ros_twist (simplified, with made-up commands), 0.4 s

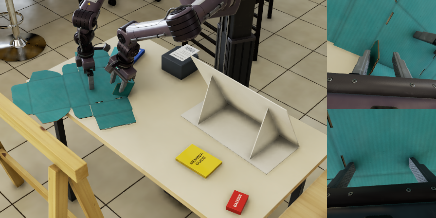R 550 -10 15, 1 0 -100, -1 100 0, 109. L 459 140 70, 21 -22 -95, 45 -84 30, 44. Base. Camera 747 1657 1240, -23 -73 -65, -95 30 0

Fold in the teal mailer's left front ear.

right_twist: {linear: {x: 0.000, y: 0.000, z: 0.000}, angular: {x: 0.00, y: 0.00, z: 0.00}}
right_gripper: {position: 0.110}
left_twist: {linear: {x: -0.026, y: -0.094, z: -0.007}, angular: {x: 0.18, y: -0.15, z: -0.94}}
left_gripper: {position: 0.044}
cmd_vel: {linear: {x: 0.000, y: 0.000}, angular: {z: 0.000}}
